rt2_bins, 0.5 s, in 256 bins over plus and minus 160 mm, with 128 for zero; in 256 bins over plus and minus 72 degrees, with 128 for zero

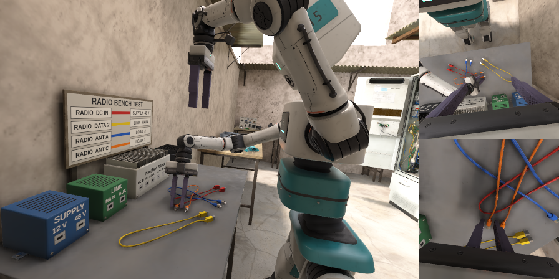R 509 49 17, -7 42 -90, -98 -18 0, 28. L 425 118 410, 0 0 -100, 0 100 0, 128. Base. Camera 230 774 397, 22 -96 -14, -97 -24 8

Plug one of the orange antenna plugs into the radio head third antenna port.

0 127 127 140 127 129 125 255 128 128 128 128 128 128 0 128 128 128
